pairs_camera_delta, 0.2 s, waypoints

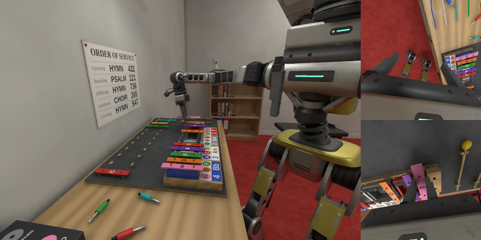R 24 -26 906, 19 95 26, 17 -29 94, 23. L 207 -8 236, 3 96 29, -74 -17 65, 110. Base. Camera 351, -3 -96 -29

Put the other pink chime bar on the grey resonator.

R: position x=+4 y=+18 z=-50 rotation rx=-0.3 ry=+0.1 rz=-0.1 grip=-23 | L: position x=+0 y=+0 z=+0 | base forward=+0 left=+0 turn_left=+0.0
